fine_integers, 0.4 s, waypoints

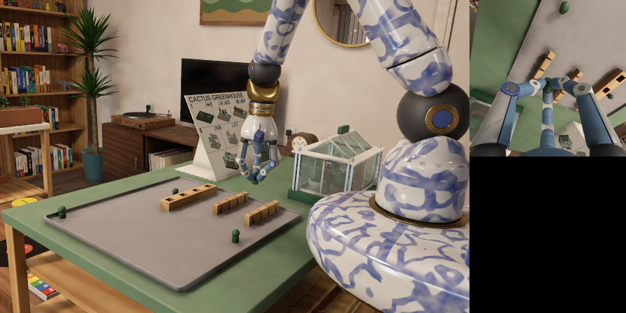R 436 -62 125, 1 1 -100, 100 4 1, 9, tips 0 -12 145, 10 6 145, -12 7 145. Base. Camera -59 727 410, 56 -79 -25, -80 -59 6
43622,-6161,12480,21784,22574,195,905,0,-1181,14492,1010,578,14497,-1232,690,14515,0,0,0

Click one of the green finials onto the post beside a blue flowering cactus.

41496,-12524,20322,21514,22819,72,2400,0,1319,12892,-2077,-1119,11907,2062,-1205,11821,11,13,0
